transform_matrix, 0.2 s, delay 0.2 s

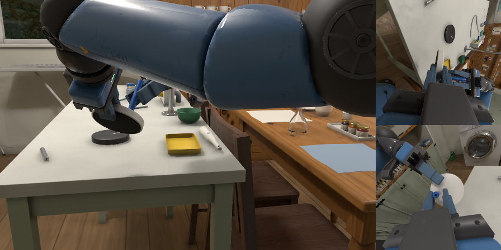R 631 -119 153, 14 93 -34, 92 -25 -30, 23. L 650 -51 142, 34 -68 -65, 6 -67 74, 15. Camera 287 417 266, 39 -88 -26, -91 -41 0
right matrix: 0.367 0.920 0.138 0.631 0.270 -0.247 0.931 -0.119 0.890 -0.304 -0.339 0.153; gripper: 0.023
left matrix: 0.940 0.059 0.337 0.650 0.287 -0.673 -0.682 -0.051 0.186 0.738 -0.649 0.142; gripper: 0.015

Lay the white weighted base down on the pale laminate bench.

right matrix: 0.817 0.411 0.404 0.624 -0.044 -0.654 0.755 -0.114 0.575 -0.635 -0.516 0.155
left matrix: 0.939 0.056 0.340 0.649 0.290 -0.663 -0.690 -0.051 0.187 0.747 -0.639 0.146; gripper: 0.000
